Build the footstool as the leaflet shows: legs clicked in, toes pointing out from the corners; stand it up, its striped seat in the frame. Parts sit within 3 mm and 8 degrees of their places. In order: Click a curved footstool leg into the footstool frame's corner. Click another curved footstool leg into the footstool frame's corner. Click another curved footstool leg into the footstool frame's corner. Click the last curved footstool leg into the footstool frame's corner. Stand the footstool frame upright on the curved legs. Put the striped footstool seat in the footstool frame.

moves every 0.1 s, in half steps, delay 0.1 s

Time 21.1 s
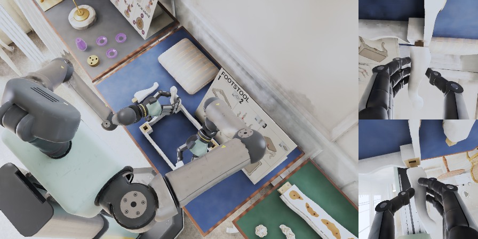C568 R480815324444558441564486424022t500485642i523508643m500524647r477521647e533717314 L470819400579537549446501584026t500522644i523477646m500479646r477480646e361767410

R500502498t500522489i500499500r500483494 L498500498
R500506496 L498502498
R498510496 L498506498
R498514496 L498506498500502500500
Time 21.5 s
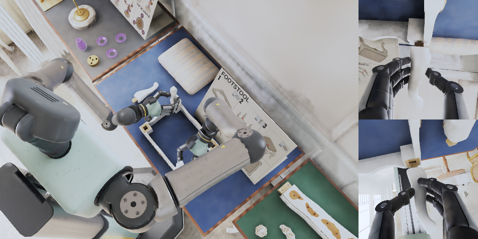C568 R480815324443558442564486424021t500485642i523508642m500524647r477521647e533718314 L470819400579537549446501584026t500522644i523477646m500479646r477480646e361767410

R500498498500500500500 L500498498500500500500
hold
R498500494
L498496498
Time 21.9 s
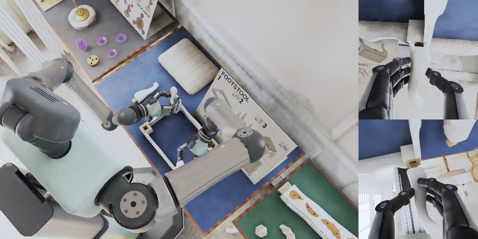C568 R480815325443558441564486424021t500485642i523507642m500524647r477521647e533718315 L470820400579537549446502584026t500522644i523477646m500479646r477480646e361768410

hold
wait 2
R498504496
R498508496500500498500 L498502498500502502500
R496512494 L498504498
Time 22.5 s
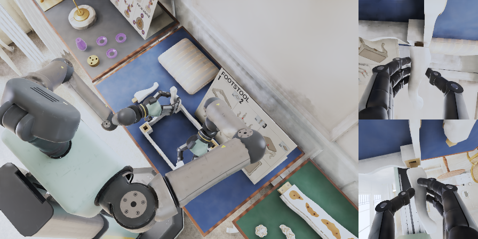C568 R480815324443558442564486424021t500485642i523507642m500524647r477521647e533718314 L470820400579537549446502584026t500522644i523477646m500479646r477480646e361767410

R496516494 L500504498
R500498498500500500500 L500498498
hold
R498500494
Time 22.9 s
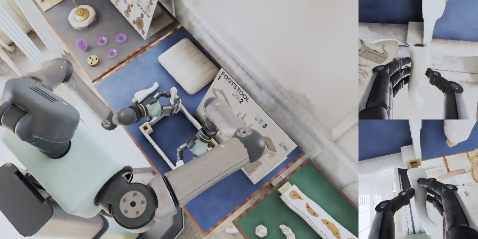C568 R480815325444558442564486424021t500485641i523507642m500524647r477521647e533718315 L470821400579538548447501585026t500522644i523477646m500479646r477480646e361767410

hold
hold
hold
R498500496
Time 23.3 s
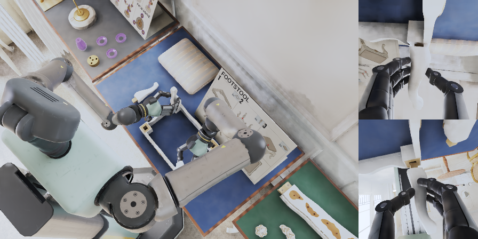C568 R480815324443558442564486424021t500485641i523507642m500524647r477522647e533718314 L470820400579538548447501585026t500522644i523477646m500479646r477480646e361767411

R498504496
R498508496 L498500498
R498514494 L498502500500498498500
R498518492 L498504498
R500498498 L500498498500500502500
R498496496
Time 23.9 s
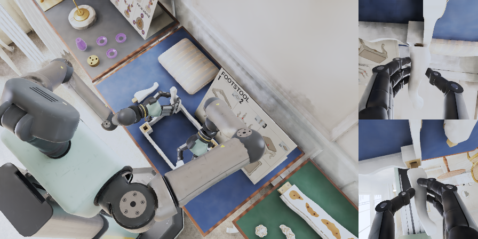C568 R480815325443558442564486424021t500486641i523506641m500525647r477522647e532718315 L470821400579537549446502584026t500522644i523477646m500479646r477480646e361768410

hold
R498500496 L498496498
hold
hold
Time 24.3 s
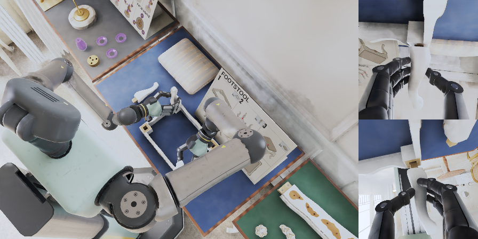C568 R480815324443558442564486424021t500485641i523506641m500525647r477522647e533718314 L470820400578538549447502585026t500522644i523477646m500479646r477480646e361767410

R498494496500498498500 L498498498502500498500
R498490496502494498500
R496490498504486494500
R494490500506478490500
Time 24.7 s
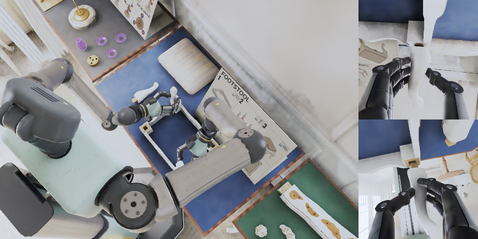C568 R480814324445559441565486425021t500485641i523506642m500525647r477522647e533717314 L470820400579537549447502585026t500522644i523477646m500479646r477480646e361768410

R492492502508474490500
R492494502506476490500
R496496500504484494500
hold
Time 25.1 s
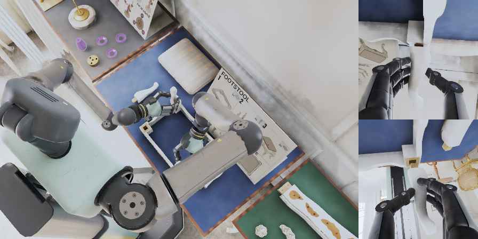C568 R480813324458565437575485435021t500485641i523506642m500525647r477522647e530713320 L470820400579537549447502585026t500522644i523477646m500479646r477480646e361768410

hold
hold
hold
R498498500
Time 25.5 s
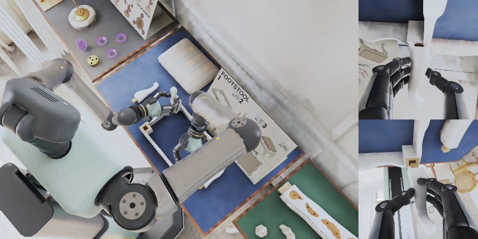C568 R480813324462567435578485439021t500485641i523506642m500525647r477522647e529713321 L470820400579537549447502585026t500522644i523477646m500479646r477480646e361768410

R500498502502502502500
R500500502
R500504500
R498506498
R498508498
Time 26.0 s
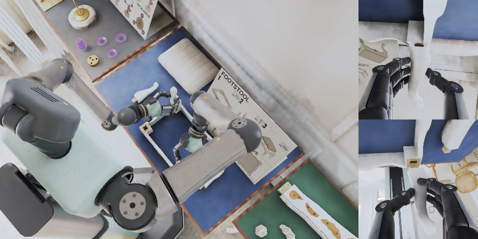C568 R480814325461567436577486438021t500485641i523506642m500525647r477522647e529713321 L470820400579537549447502585026t500522644i523477646m500479646r477480646e361768410

R500510498 L498500498
R500510498 L500502498
R498510498
R498510498 L498500498
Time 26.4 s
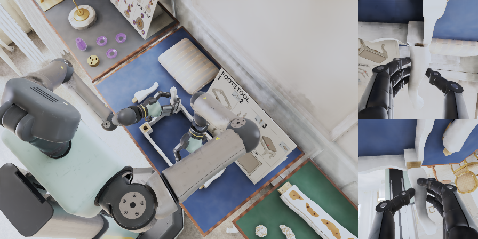C568 R480816325461567436577486438021t500485641i523506642m500525647r477522647e529714321 L470821400579537549447502585026t500522644i523477646m500479646r477480646e361768410

R500510498 L498500498
R500510498
R498510498 L500502498
R498508498
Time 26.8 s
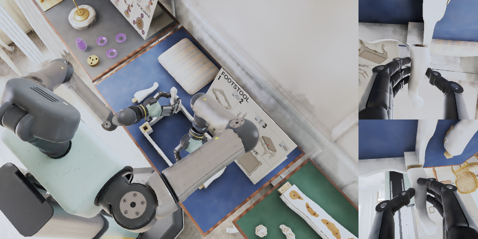C568 R480818325461567436577486438021t500485641i523506642m500525647r477522647e528716322 L470821400579537549447502585026t500522644i523477646m500479646r477480646e361768410

hold
hold
R500502498 L498502500
R500506498 L498506500
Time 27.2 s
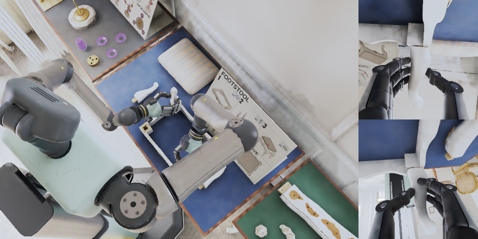C568 R480820325461567436577486438021t500485641i523506642m500525647r477522647e528717322 L470821400579537549447502585026t500522644i523477646m500479646r477480646e361768410

R498510498 L498512498
R500516498 L498518498
R500520498 L498522498
R500524498 L498526498t500470485i500518494
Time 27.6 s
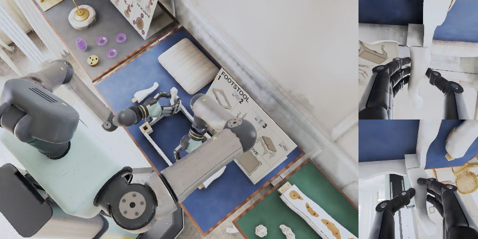C568 R480820325461566436577486438021t500486641i523506641m500525647r477522647e527718323 L470822400579536549446502584026t500523644i523477646m500479646r477480646e361768409

L498526500
L498524500
R502508496 L498512500
R502498496 L498502498
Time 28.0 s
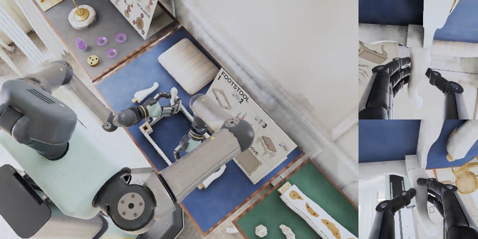C568 R479821325461566436577486438021t500487640i523506641m500526647r477523647e526718323 L470822400579535549447502584026t500522644i523477646m500479646r477479646e361769409

R502492496502502500500 L498498498
R502490496 L498494498
Rt500522489i500498500m500477493r500480493
L498494498500500500500
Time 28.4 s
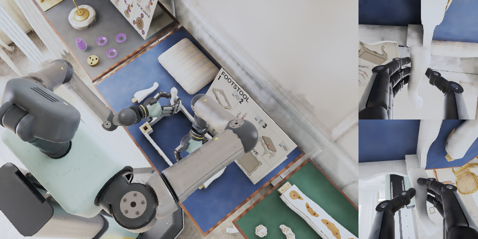C568 R480820325461567437577487438022t500486641i523506642m500526647r477523647e528717321 L470822400579538549447502585025t500522644i523477646m500479646r477480646e360768409

hold
hold
Rt500521489m500478493r500481494
R498498498
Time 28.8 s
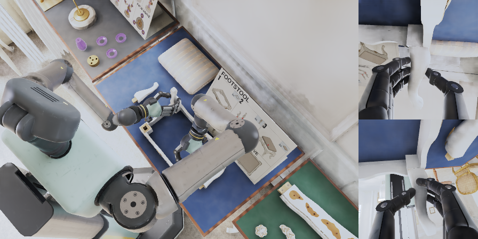C568 R480820325461567437577487438021t500486641i523504641m500525647r477522647e528717321 L470821400579538549447502585025t500522644i523477646m500479646r477480646e360768410

Rt500516493i500501500m500484496r500486496 Lt500477490i500514496m500512496r500512496
Rt500505498i500501500m500494499r500495499 L498500498t500492498i500505499m500504499r500504499
R498500496t500499500m500501500r500500499 Lt500501500i500499500m500499500r500499500
R500502496r500501500 L500500498
R500502498i500501500 L500500500t500501500
R500500500t500500499m500501500r500501500 L498500498i500499500m500500499r500500499
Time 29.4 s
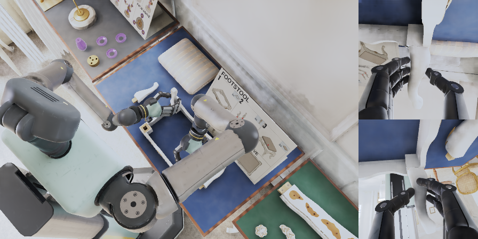C568 R480820325461567437577486438025t500484642i523505641m500527648r477524647e528717321 L470822399579538549447502585029t500524644i523475647m500477646r477478647e360768409

R502498502t500498500i500504501m500503500r500503500 L496500498t500503500i500497500m500498500r500498500
R506490506t500491501i500512502m500506499r500507499 L488496493t500508500i500493500m500493500r500492500
R509480514t500484502i500521504m500508499r500509499 L477490485t500512500i500491500m500488500r500487500
R517468525500504494500t500483502i500523503m500509499r500510499 L463482476498506498500t500513500i500489500m500487500r500484499e475484511
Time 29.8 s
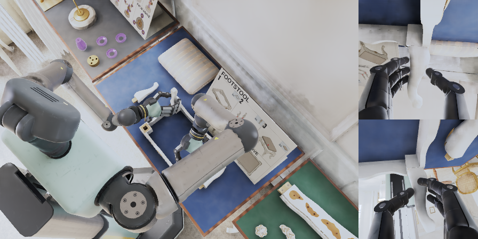C568 R480819326461567437577486438030t500482642i523509642m500529648r477527647e528716322 L469821399579538549447502585034t500526644i523472647m500474646r477475647e360768409

R523458529501510486500t500483502i500522503m500510500r500511500 L451474474496516496500t500513500i500489500m500488500r500487500
R526462511499522472500t500485502i500518502m500511500r500511500 L451468484492532494500t500513500i500488500m500489500r500489500
R527476485498534460500t500486501i500516501m500512500r500512500 L456466496486548491500m500491500
R527486467498542456500m500508500r500507500 L460466508480556491500
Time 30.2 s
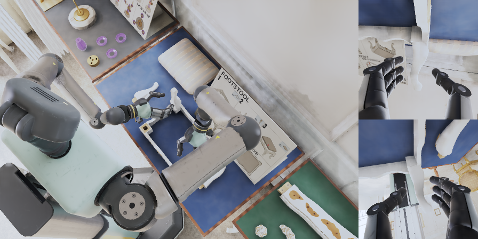C568 R485812331463571440569478431059t500463645i523535646m500540647r477539647e530710320 L460816395585537538458506590063t500540645i523459647m500460646r477459647e350760414

R528492459496544456500m500503500 L461466516478558493500
R528498455492544460500e524488447 L461464522478558497500m500499500
R528502457490546462500t500498500m500498500e520476463 L461464532476556503500
R528502463490548465500e518480463 L460464542476554509500
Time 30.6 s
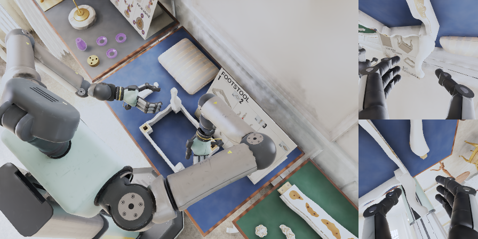C568 R491810323470580448533458415075t500454645i523545647m500547647r477545647e538707306 L452809398594534495497521598074t500546644i523454647m500455646r477455646e332733423

R527502469489552467500e516490459 L460464550475552517500
R527504473487552471500 L464470552479542531500
R527504477487552473500 L468478555482530543500
R525504483487554475500 L474488549488518551500
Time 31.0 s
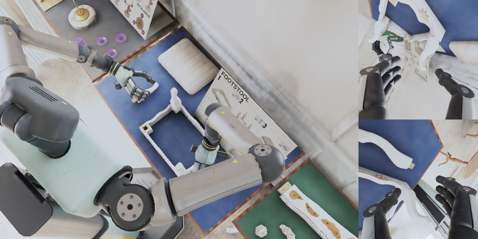C568 R497811316472583453488448416075t500453645i523545647m500546647r477545647e541704297 L443802407581541457526540588074t500546644i523454647m500455646r477455646e328719424

R523502487487554477500 L482498539493506556500
R522502491485556479500 L487506531499496560500e553466528
R520504495487554481500 L491512522503492560500
R518504497487556481500 L495516518507488560500
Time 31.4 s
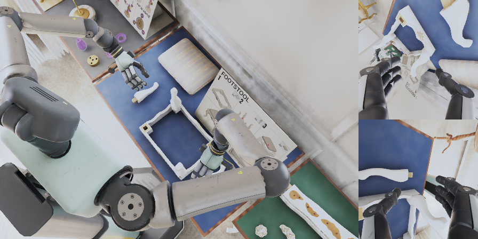C568 R503812314468584456446446435075t500453645i523545647m500546647r477545647e543706289 L437802416557565450512554583074t500546644i523454647m500455646r477455646e335712428

R516504499487556481500 L499520514511486559500
R516504501487556481500e503504476 L501522512513484557500
R516504503489558483500e503502470 L502524510513482557500
R516504505489558483500 L502528506513482557500
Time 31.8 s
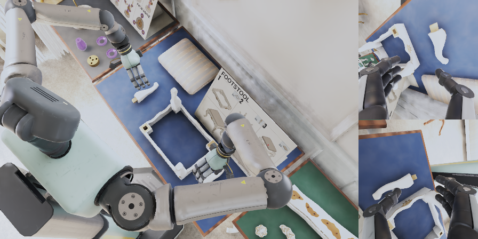C568 R506813315463585463418451470075t500453645i523545647m500546647r477545647e545708282 L436807420528587459481547586074t500546644i523454647m500455646r477455646e350707434

R516504505489558485500 L502530504516482555500
R514506505489558485500 L504532502518480555500
R512508505489558485500 L502536498518480553500e637508490
R510508506489558485500 L502540498516482547500e631514480
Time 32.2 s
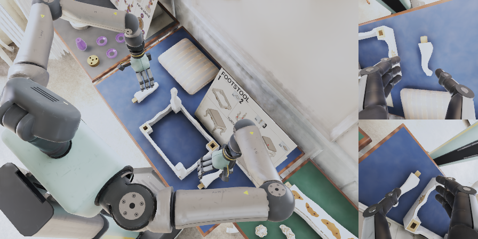C568 R510814316459587473409461514075t500453645i523545647m500546647r477545647e545709274 L435814422495596471453523585074t500546644i523454647m500455646r477455646e375706436

R510510506489556487500 L504540498512486537500e609528475
R508512508491558488500 L500534498507492520500
R506516508491558486500 L496524498
R502520506491552488500 L496512500
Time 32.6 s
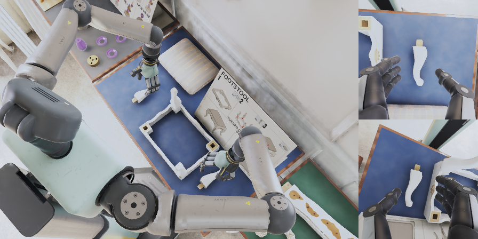C568 R512817319458589484421473555075t500453645i523545647m500546647r477545647e545712267 L436823422472593478441501581074t500546644i523454647m500455646r477455646e397711432

R500526502492542490500
R500528500496524494500
R498524500
hold
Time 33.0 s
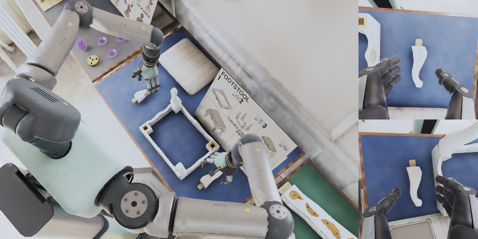C568 R513823320461592491440482578075t500453645i523545647m500546647r477545647e544716263 L435824422472593478441501581074t500546644i523454647m500455646r477455646e397712431

R498502500
R498498500 L496498498
hold
Rt500501500i500498500m500499500r500498500 L498500498500500502500t500498500i500502500m500502500r500502500
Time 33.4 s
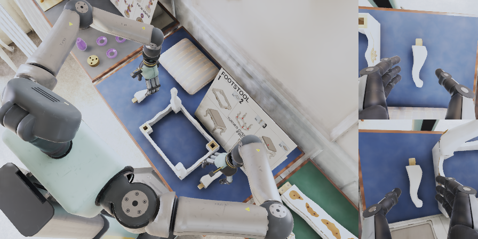C568 R513825320461592492440482578075t500453645i523545647m500546647r477545647e544716264 L435824422472593478441501581074t500546644i523454647m500455646r477455646e397712432

R496504498498500504500t500505500i500495500m500495500r500495500 L496504498498500504500t500494500i500505500m500506500r500505500
R494512496496498508500t500508500i500491500m500492500r500492500 L492512498496500506500t500491500i500508500m500509500r500509500
R492520494493496512500t500511500i500489500m500489500r500489500 L490522496491500512500t500488500i500511500m500511500r500511500
R488528493491496514500t500507500i500499500m500494500r500494500 L486530493489498516500t500499500i500501500m500501500r500501500
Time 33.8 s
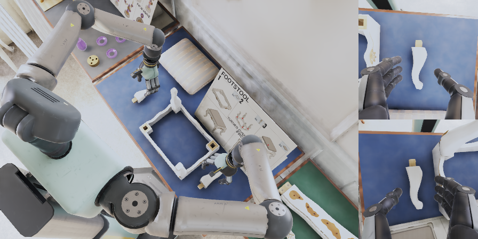C568 R513826319459590490440481578068t500456645i523541647m500542647r477542647e544718265 L435826422469592477441500581066t500542644i523458647m500459646r477459646e399713431

R488538491489496514500t500509499i500496499m500496499r500495499 L486538493491498514500t500491499i500505499m500505499r500504499
R490540492491496512500t500501500i500499500m500499500r500499500 L490542494491500512500t500499500i500502500m500501500r500501500
R492536494t500503500i500495500m500496500r500496500 L492540496494500508500t500496500i500505500m500505500r500505500
R496530498498500502500t500507499i500497500m500496500 L494532496t500497500i500502500m500501500r500502500
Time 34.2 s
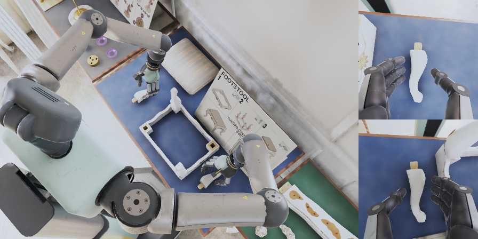C568 R511834318450585482440481578053t500465645i523536646m500535647r477534646e544723273 L432834421460586470440500580052t500535644i523464646m500465646r477465646e408721426

R498522498t500518496i500492499m500490499r500491499 L494522498t500485497i500507499m500507499r500507499
R496512500t500501500i500498500m500498500r500499500 L496512500t500500501i500501500m500501500r500501500
R498504500 L498504500t500496500i500503500m500503500r500503500
Lt500506502i500499501m500499501r500499501
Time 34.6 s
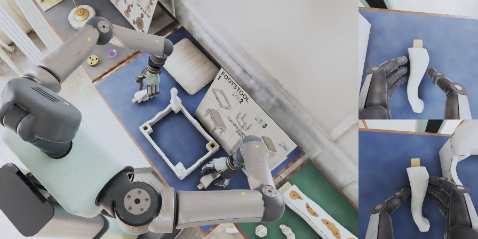C568 R510839317449584481440481578036t500475643i523530646m500529646r477529646e543726276 L432839421459586469440500580041t500528643i523469646m500469646r477469646e411726424

L498500498
hold
Rt500501500i500499500m500498500r500498500 Lt500498500i500502500m500502500r500502500
Rt500505500i500495500m500494500r500495500 Lt500493500i500506500m500505500r500505500
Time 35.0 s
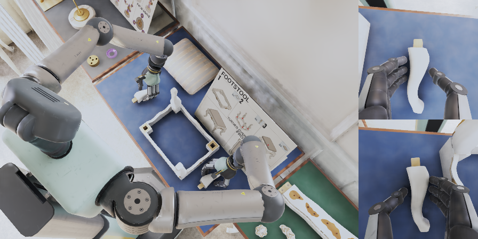C568 R510839317449584482440481578045t500468645i523531646m500531647r477531646e543726276 L432839421459586469440500580047t500533645i523468647m500468647r477469647e411726423

Rt500509500i500492500m500491500r500491500 Lt500490500i500509500m500509500r500509500
Rt500511500i500489500m500489500r500489500 Lt500488500i500511500m500511500r500511500
Rt500512500i500501500m500489500r500488500 Lt500492500i500512500m500512500r500512500
Rt500505498i500498499m500498499r500499499 Lt500495498i500504498m500502499r500502499
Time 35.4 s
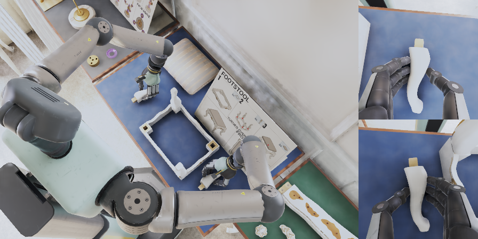C568 R510839318449584482440481578030t500475645i523525647m500522647r477522647e543726276 L432839421459586469440500580030t500524646i523476647m500477647r477477647e411726423

Rt500515494i500492497m500493497r500496498 Lt500483492i500509496m500506497r500505497
Rt500526487i500485495m500486493r500492495 Lt500471486i500513494m500511495r500510495
Rt500527486i500485495m500483493r500489495 L498496500t500477490i500512496m500509497r500508497
R496490500t500528486i500482495m500479493r500487496 L498490500t500478491i500514496m500511497r500510497
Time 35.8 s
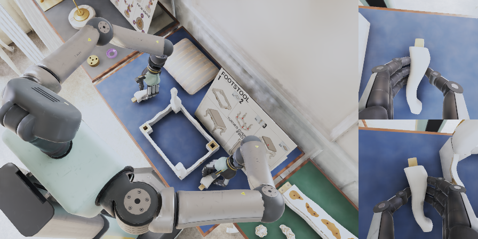C568 R510839317449584482440481578026t500479644i523524646m500523646r477518645e543726276 L432839421459586469440500580027t500522644i523476647m500478646r477478646e411726423

R498480500 L498482498
R498468500t500527487i500482495 L496468498
R498460500 L496458500
R496460498 L498460500t500477490i500515495m500512496r500511497
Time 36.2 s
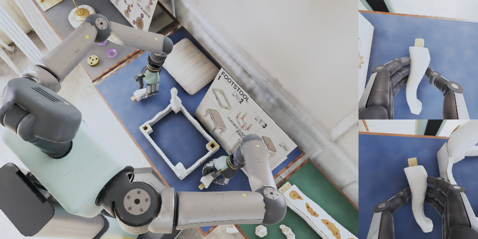C568 R510835318449584482440481578026t500479643i523524646m500522647r477518645e543725274 L432834421459586469440500580027t500522644i523476647m500478646r477478646e409723425

R498468500 L498470498t500474489i500517495m500514496r500513497
R498482500 L496482498t500471487i500519494m500516495r500514496
R498494500 Lt500470485i500520493r500515495
L498498500
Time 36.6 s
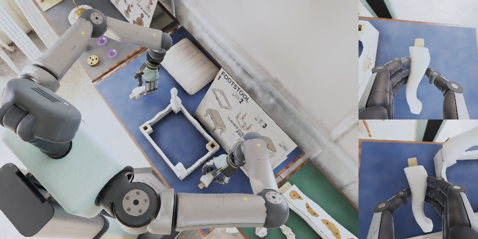C568 R510829318449584482440481578026t500479643i523524646m500522647r477518645e544721272 L432829421459586469440500580026t500522644i523476647m500478646r477479646e407719427

Lm500517495
R498496498 L498496498
R498486500 L498486498
R498474502502498500500e502482500 L498472500498502498500
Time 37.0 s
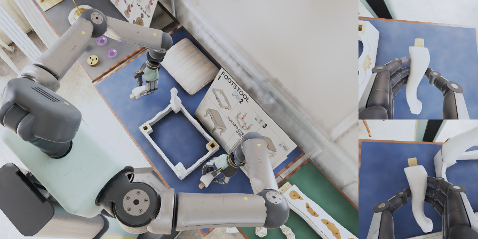C568 R510829317449584481440481578026t500479643i523524646m500522647r477518645e544721272 L432829421459586469440500580026t500522644i523476647m500478646r477479646e407719427

R494460508510486494500 L502454500490506490500
R489452516520474491500 L508438496481512477500e465454520
R481452531531464487500 L522424493473518467500
R474462545537458484500 L535420490470520461500
